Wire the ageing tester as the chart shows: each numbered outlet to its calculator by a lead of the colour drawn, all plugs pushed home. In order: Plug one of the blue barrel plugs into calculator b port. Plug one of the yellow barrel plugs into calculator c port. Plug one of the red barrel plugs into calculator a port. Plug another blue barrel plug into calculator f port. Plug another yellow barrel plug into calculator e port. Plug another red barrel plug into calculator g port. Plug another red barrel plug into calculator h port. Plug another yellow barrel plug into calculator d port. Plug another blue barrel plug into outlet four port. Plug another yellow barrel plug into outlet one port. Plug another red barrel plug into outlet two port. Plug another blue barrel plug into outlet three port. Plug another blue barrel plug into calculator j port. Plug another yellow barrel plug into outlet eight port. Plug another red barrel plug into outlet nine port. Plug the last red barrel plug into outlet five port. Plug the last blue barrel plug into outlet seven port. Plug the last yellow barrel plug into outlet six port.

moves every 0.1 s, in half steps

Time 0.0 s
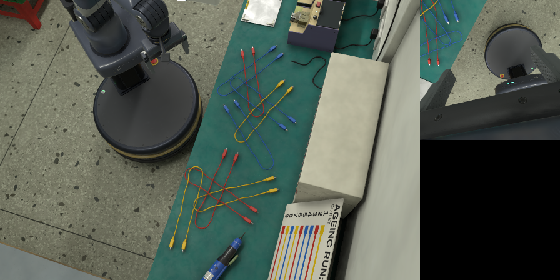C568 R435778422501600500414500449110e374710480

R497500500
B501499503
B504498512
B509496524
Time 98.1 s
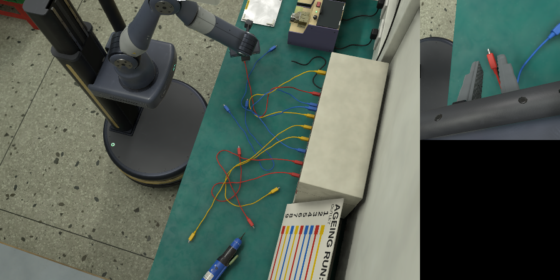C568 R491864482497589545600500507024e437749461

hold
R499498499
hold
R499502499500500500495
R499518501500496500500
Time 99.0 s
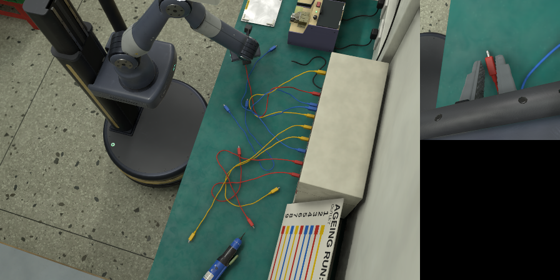C568 R491875483494589545599500513019e443754461

R499520499
R499510499
hold
hold
R497500500500500500481
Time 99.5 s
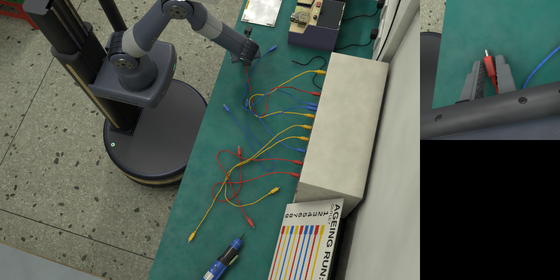C568 R491877483495589545599500513019e445755461

hold
hold
hold
hold
hold
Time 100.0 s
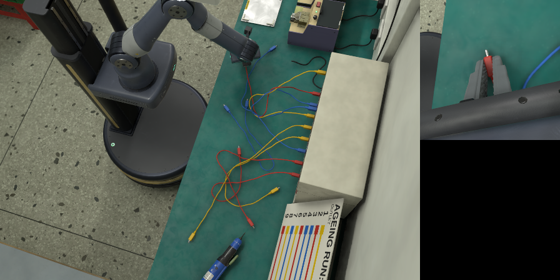C568 R491877483495589545599499513011e445755461

R499478499
R499456496501502501500
R501436482500518500500
R504428462500538500500
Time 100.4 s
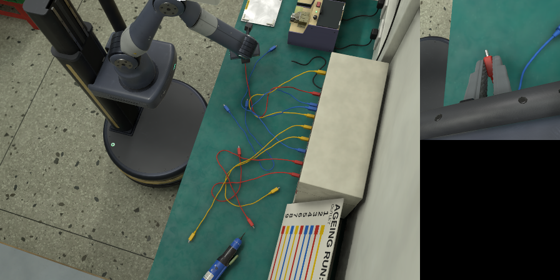C568 R491866480499589545600500503011e440751460

R505422449500550500500
R508422441500554500500
R511424438500554500500
R512424436500554500500
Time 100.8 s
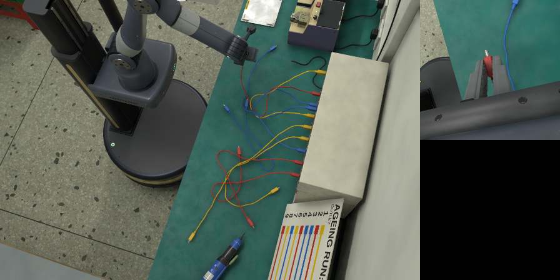C568 R493852469515589543595500468011e424741457

R517424435500554500500
R519428435500554500500
R524430433499556501500
R526432431497556500500
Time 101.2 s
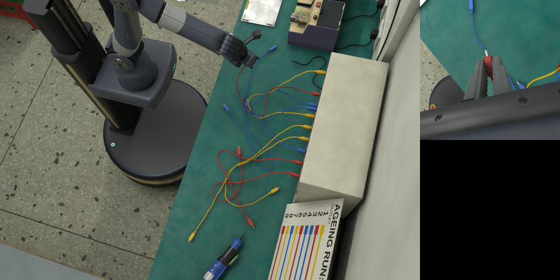C568 R498833453532589531569500428011e412736457

R535436428499558499500
R541440425500558500500
R549448425500558500500
R556456429499556499500
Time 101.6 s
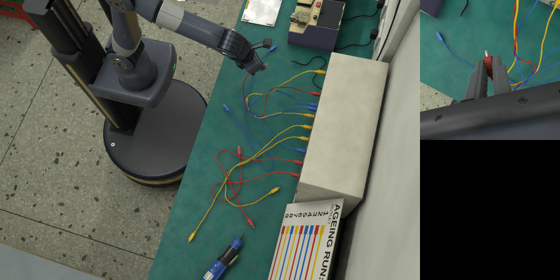C568 R508821436543589515532500405011e410736456

R566468436499550499500
R573478443500540500500
R570488457500526500500
R566494467499516499500
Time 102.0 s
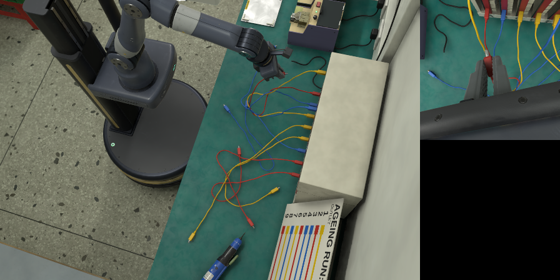C568 R523817425545589503506500400011e420740452

R562500474499522499500
R562508480500532500500
R569514481499542499500
R575516478499546499500
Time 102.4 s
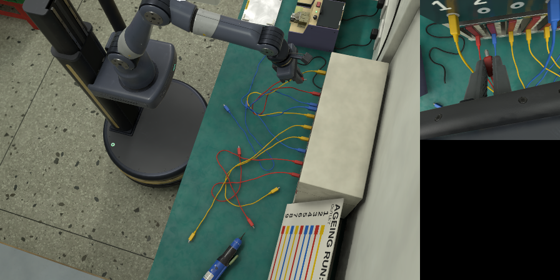C568 R539819420544590491480500402011e432747450

R562514483499534499500
R544510487499516499500
R521504493500506497500
hold
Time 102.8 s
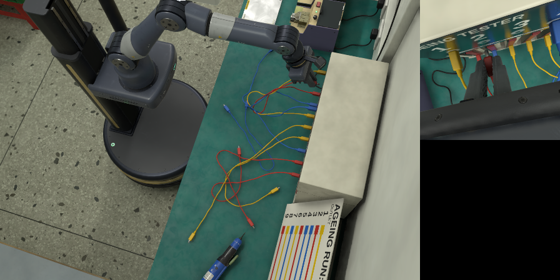C568 R547821418543589485468500405011e442754449

hold
R506498497
R516500493
R517500491
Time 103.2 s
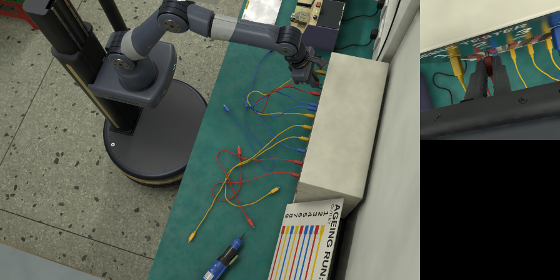C568 R549821417543589486468500405011e443756449

R517498491
R518498493
R520498491
R516498493
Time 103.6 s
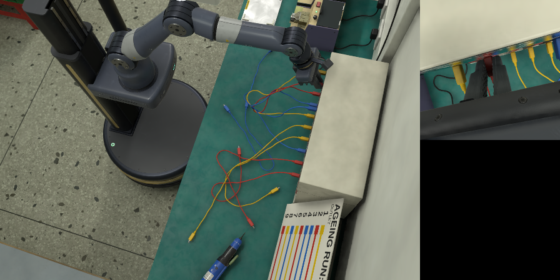C568 R552821416542590486468500405011e447759448

hold
hold
R503498497
R497498500
R494498500
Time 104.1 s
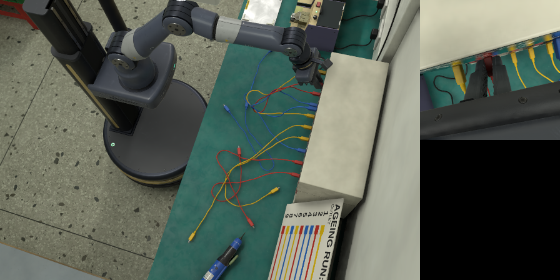C568 R552822416543589486468500405011e446758448

hold
hold
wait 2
R496498499499500501514
R496498499499500501513
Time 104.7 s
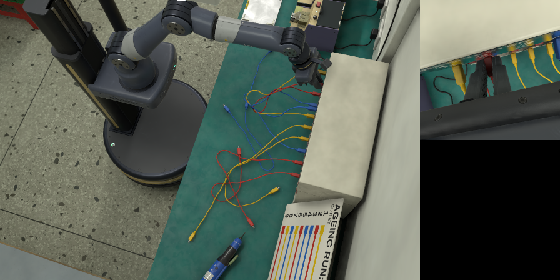C568 R552822416543589485468500405013e446758448

hold
hold
R499498501
hold
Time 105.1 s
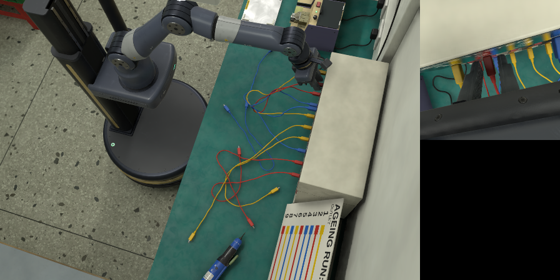C568 R551821416543589485468499405024e446758448

hold
hold
R486482506
R475466514501496499500
R466464529501492499500
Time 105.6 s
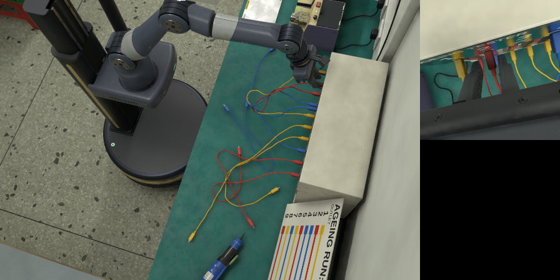C568 R549818418543589486469500405024e443755449

R461476543500488500500
R455492560500480500500
R451506572501474499500
R454522578501472499500
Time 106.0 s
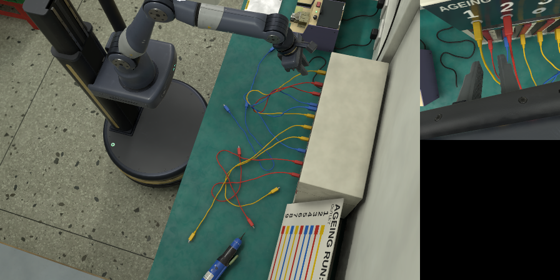C568 R541816428545589491480500402024e433747454

R458532579501470501500
R464542577501470501500
R467546574500472500500
R469552574501472501500
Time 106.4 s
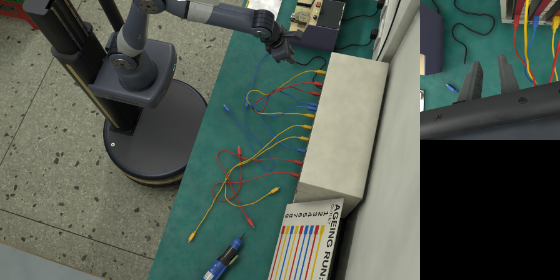C568 R532825447546589502505500400024e427743459

R472556574501470501500
R476560569501472501500
R478560568501472499500
R481562568500472500500
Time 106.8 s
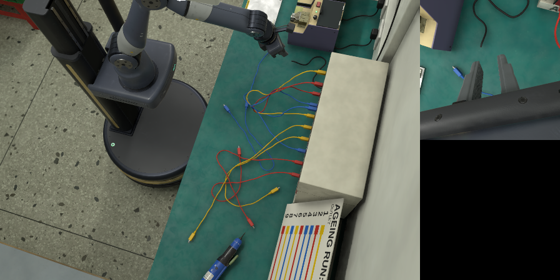C568 R527839463544589513527500404024e429743462

R481560565500474500500
R481562568501474501500
R479560567500474500500
R478562568500474500500
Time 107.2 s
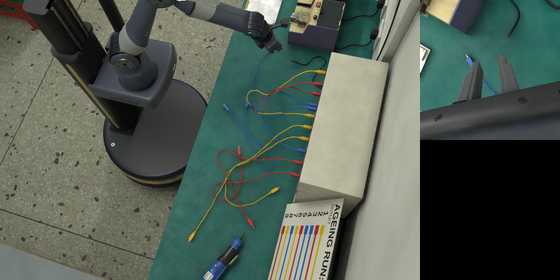C568 R523853478540589520545500411024e434747466

R479558564500474500500
R485552550500480500500
R489540531501488499500
R493522516501494499500
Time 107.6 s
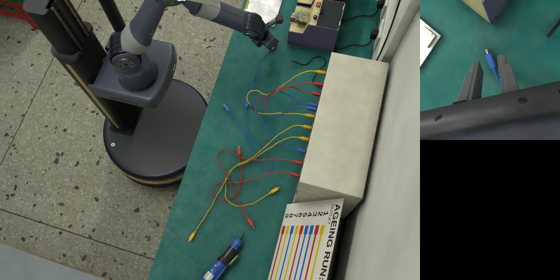C568 R520864490537589526558500419024e440751470

hold
hold
hold
hold
R501516501500492500495
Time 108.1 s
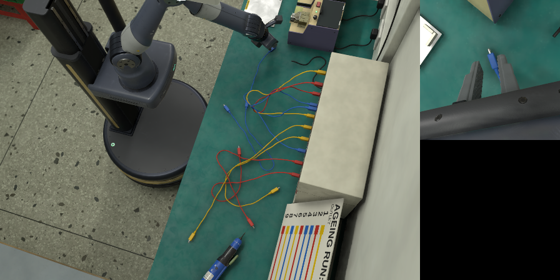C568 R520865490537589527559500419024e440751470

R504534504500484500500
R504542501500486500500
R503536500
R500528500500498500500
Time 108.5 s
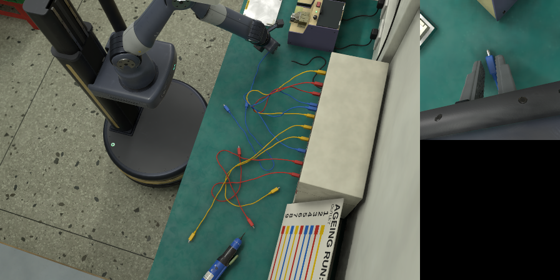C568 R521873491534589529566500424019e446756470

R497520500
hold
hold
hold
